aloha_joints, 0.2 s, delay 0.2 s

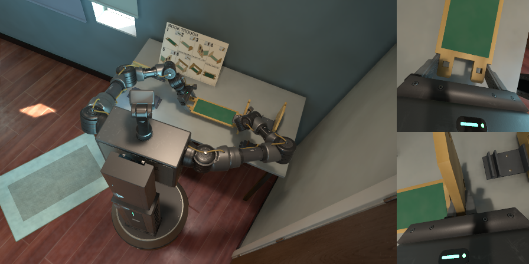R joints 86 66 -106 121 -49 -41 134, 534 -397 80, 61 -4 -79, -3 -100 2, 12. L joints 71 8 -78 76 -65 -5 58, 545 -73 50, -2 -54 -84, -100 3 0, 97. Torso joints 718. Base. Camera -431 -278 1569, 47 6 -88, 32 -94 10
[1.232, 0.137, -1.356, 1.318, -1.135, -0.086, 1.016, 0.88, 1.505, 1.145, -1.847, 2.109, -0.849, -0.717, 2.333, 0.11, 0.718, 0.000, 0.000, 0.000]

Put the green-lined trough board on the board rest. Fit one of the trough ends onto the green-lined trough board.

[1.227, 0.132, -1.352, 1.321, -1.124, -0.089, 1.020, 0.79, 1.503, 1.142, -1.842, 2.117, -0.835, -0.704, 2.335, 0.00, 0.719, 0.000, 0.000, 0.000]
